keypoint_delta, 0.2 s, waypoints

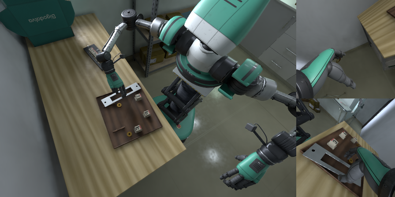R -105 732 464, 5 100 -8, 58 -9 -81, 65, tips 15 7 124, 24 87 126, 7 87 125, -10 40 66, -21 39 60. L 402 611 35, 0 100 0, 73 0 69, 96, tips 15 12 123, 21 -106 124, 4 -106 125, -13 -107 122, -28 -104 102. Base. Camera 786, 8 86 50, 100 -9 0

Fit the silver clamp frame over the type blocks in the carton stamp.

R500506500503499496497499503t500500500i500500500m500500500r500500500l500500500 L500500500 B500500500
